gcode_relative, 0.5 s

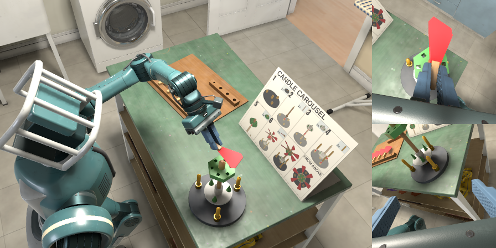R 318 -363 215, 57 65 -50, 58 -75 -31, 110. L 482 -64 319, 33 -54 -78, -85 -52 0, 11. Base. Camera 224 -644 1180, 17 61 -77, 96 -27 0

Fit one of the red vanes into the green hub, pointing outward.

T2 G91 G1 X-8.0 Y-36.9 Z-25.2 A-0.1 B0.4 C-9.0 S0.3
